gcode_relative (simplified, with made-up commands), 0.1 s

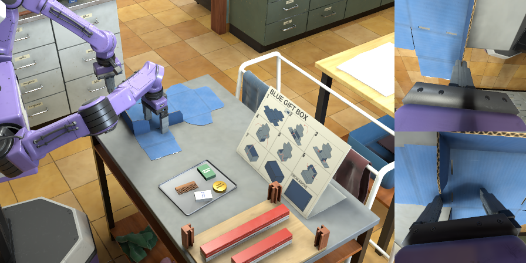R 557 -57 15, 1 0 -100, -32 95 0, 90. L 443 147 58, 1 0 -100, -100 -8 -1, 2. Base. Camera 203 -1449 1140, 27 73 -63, 93 -35 -1

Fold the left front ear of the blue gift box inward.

T1 G91 G1 X0.0 Y0.0 Z0.0 A0.0 B0.0 C0.0 S90.0
T2 G91 G1 X7.6 Y-1.6 Z0.4 A-0.1 B-0.2 C-8.1 S0.5
